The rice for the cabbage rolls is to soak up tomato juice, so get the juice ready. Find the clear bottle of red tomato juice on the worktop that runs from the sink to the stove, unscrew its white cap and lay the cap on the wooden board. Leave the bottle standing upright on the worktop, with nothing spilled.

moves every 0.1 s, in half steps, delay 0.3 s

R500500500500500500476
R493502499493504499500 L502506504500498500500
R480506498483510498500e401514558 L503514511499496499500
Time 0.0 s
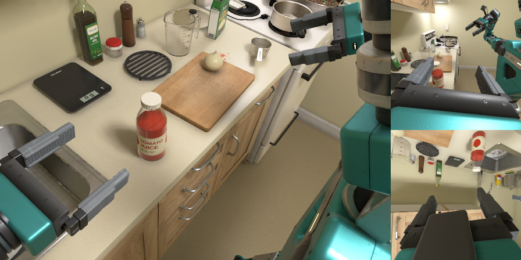C547 R562574391418550526483522404094e656593407 L476578312558507581580515442094e477632235

R467508499479516496500e394502553 L502522518497494500500
R459510497472522492500 L503530525496492499500
R442516491454534490500e383466533 L509544537494488497500
R421522491442544489500e396450517 L510560551494484497500
R413526489439550486500e411442504 L510568556493482499500
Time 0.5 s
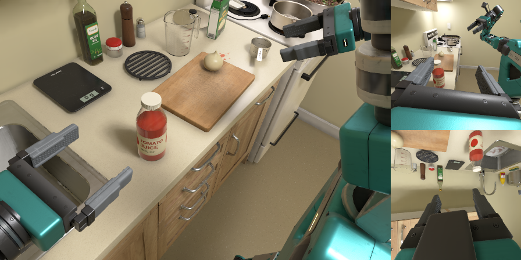C547 R557575390421556526475510404070e640594416 L477581315555508583582514445094e478633235

R415526488440554484500e418444496 L511568555491480497500
R415528488442558486500e416452489 L513568553491480497500
R415532488447562486500e419460486 L511568555491480497500
R415536488452564484500e419464481 L510568556491480497500
R415536488454566481500e413472475 L511568555491480497500
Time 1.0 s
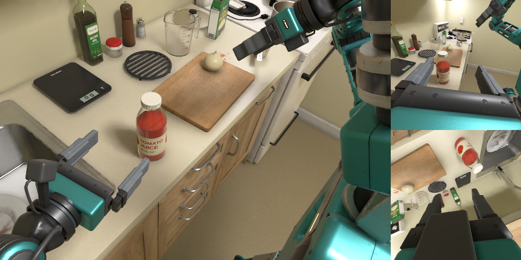C547 R535581387441578521435470430070e612581420 L480598329541513590590508458094e484640233

R415540488457568481500e417470468 L511568552491480497500
R415544488464570480500e417476462 L510568554493482496500
R416546489468574478500 L510568554493482499500
R415550488471574478500 L507568554493482499500
R418556488475572477500e409496441 L508566552491482497500
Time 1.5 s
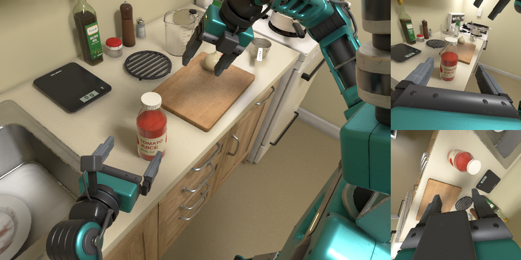C547 R512592384468594513405468498070e589571414 L483617344524519595597503475094e489646233

R425552489480566478500e419498437 L507560548494484497500
R439540492483554483500 L502546535496488499500
R457532493488538489500 L499532524496492499500
R479516496494518494500 L500514511
hold
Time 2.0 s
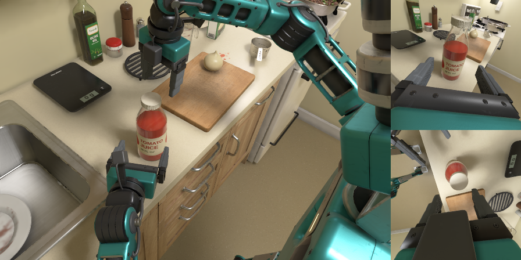C547 R491605381496600504422495562070e564569399 L485635359509524597600500490094e494654241

hold
L500500500
L500504508
L502508524
L502514544
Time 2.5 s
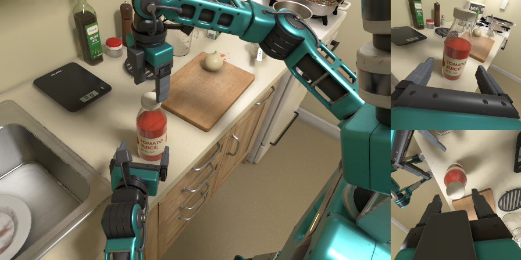C547 R487608380501600500430500571070e557571393 L485637361507526596600500493094e495656243

L504518562
R500508500 L505520571
R500526500 L505516571
R500538500 L504514562
R500536500 L503510547
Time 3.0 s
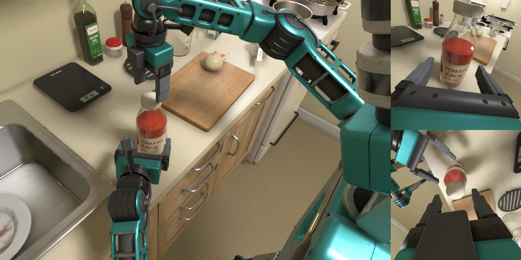C547 R487608380500600500430500571070e557571393 L486641372507526596600500492094e496658252

R500528500500500500460 L502506530500500500460
R500516500500500500460 L502502513500500500460
R500506500500500500460 L500500503500498500460
R500500500500500500460 L500500500500498500460
R500500500500500500460 L497500500500500500490
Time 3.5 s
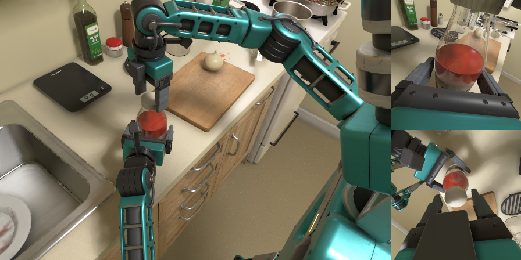C547 R487616380500600500430500571064e557575395 L487644385507526596600500492090e497658265

R500500500500500500490 L497500500500500500490
R500500500500500500490 L497500500500500500490
R500500500500500500490
hold
hold
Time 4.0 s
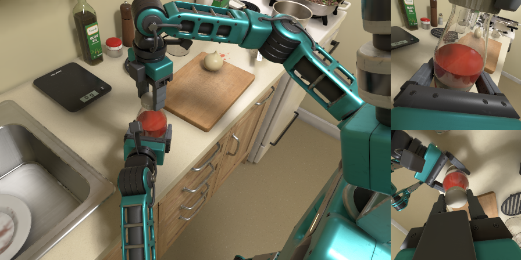C547 R487616380500600500430500571048e558575396 L487644385507526596600500493084e497658266

hold
R500500500500476500500
R500500500500450500500
R500500500500420500500
R500500500500398500500
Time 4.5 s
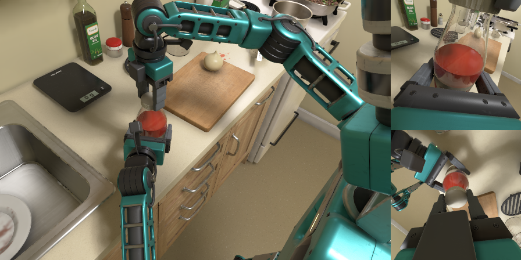C547 R487616380500600500428500570048e558575396 L487644385507526596600500493084e497658266

R500500500500388500500
R500500500500388500500
R500500500500390500500
R500500500500390500500
R500500500500390500500
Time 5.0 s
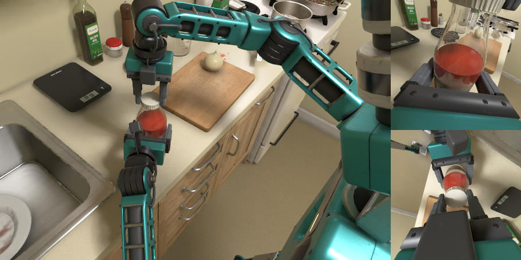C547 R487616380500600500400500492048e557577396 L487644385507526596600500493084e497658266

R500500500500390500500
R500500500500390500500
R500500500500390500500
R500498500500388500500
R500498500500388500500
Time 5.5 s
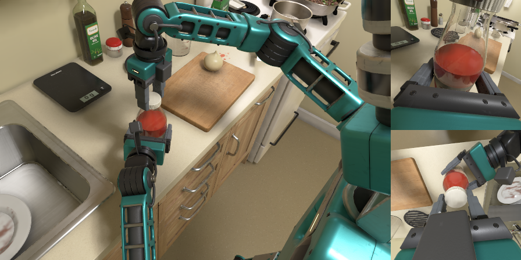C547 R487616380500600500456500410048e557578396 L487644385507526596600500493084e497658266

R500498500500390500500
R500498500500390500500
R500498500500390500500
R500498500500390500500
R500498500500388500500
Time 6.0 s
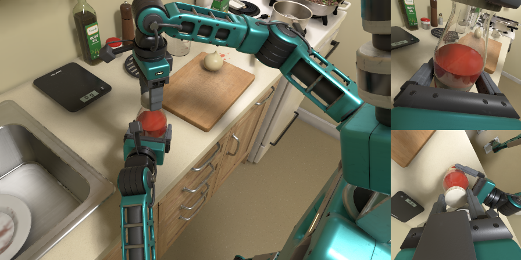C547 R487616380500600500555500417048e557580396 L487644385507526596600500493084e497658266

R500498500500388500500
R500498500500390500500
R500498500500390500500e501490499
R500498500500390500500
R500498500500390500500
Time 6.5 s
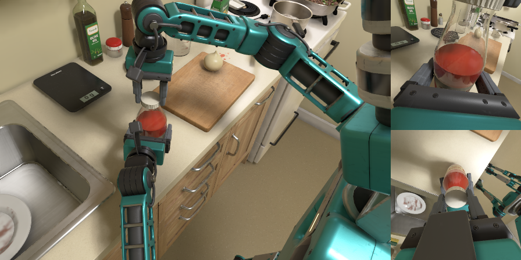C547 R487616380500600500600500506048e556581396 L487644385507526596600500493084e497658266

R500498500500390500500
R500498500500394500500
R500496500500424500500
R500492500500458500500
R500492500501482501500
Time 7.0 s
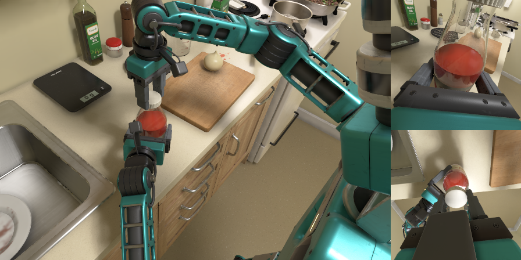C547 R487615380500600500546500589048e556580396 L487644385507526596600500493084e497658266

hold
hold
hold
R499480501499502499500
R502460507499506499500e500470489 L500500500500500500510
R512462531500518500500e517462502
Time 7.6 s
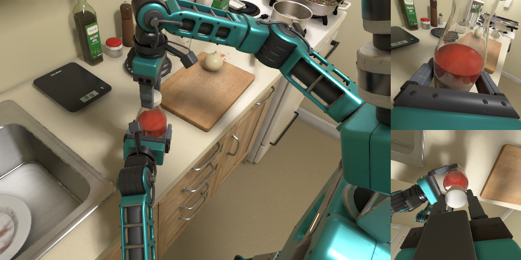C547 R487614380499600500518500598048e556579396 L487644385507526596600500493084e497658266

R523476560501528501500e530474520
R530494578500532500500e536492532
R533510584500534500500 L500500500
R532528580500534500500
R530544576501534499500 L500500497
